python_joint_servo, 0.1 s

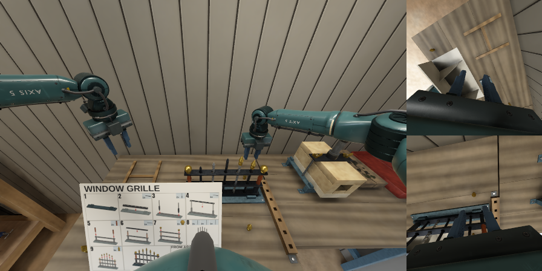R joints 93 33 -110 73 -81 74 33, 555 -222 168, -2 0 -100, 8 -100 0, 38. L joints 123 51 -125 98 -71 80 91, 471 285 301, 0 0 -100, 78 -63 0, 38. Torso joints 497. Base. Camera 116 -1 619, 80 0 -60, 0 -100 0
right.servo_j([1.625, 0.580, -1.921, 1.269, -1.413, 1.295, 0.579])
right.gripper.move(0.038)
left.servo_j([2.153, 0.885, -2.186, 1.716, -1.232, 1.390, 1.580])
left.gripper.move(0.038)
torso.move(0.497)
base.move(0.000, 0.000, 0.000)

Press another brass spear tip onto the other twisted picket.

right.servo_j([1.533, 0.546, -1.965, 1.211, -1.445, 1.177, 0.568])
left.servo_j([2.151, 0.885, -2.187, 1.716, -1.234, 1.387, 1.581])
torso.move(0.498)
